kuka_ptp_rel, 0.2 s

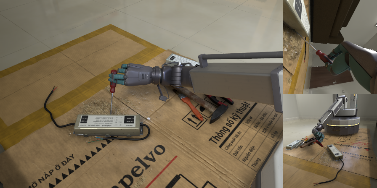R joints 10 60 234 -68 59 -2, 840 34 134, 93 18 -31, -2 89 46, 16, tips 17 37 120, 21 69 124, 5 68 124, -8 29 64, -17 31 57. Torso joints 10. Camera 325 434 655, 51 -53 -68, -72 -69 0

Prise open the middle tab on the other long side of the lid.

PTP_REL {A1 0.18, A2 -0.05, A3 2.5, A4 -0.29, A5 0.86, A6 0.03}
GRIP(0.9)
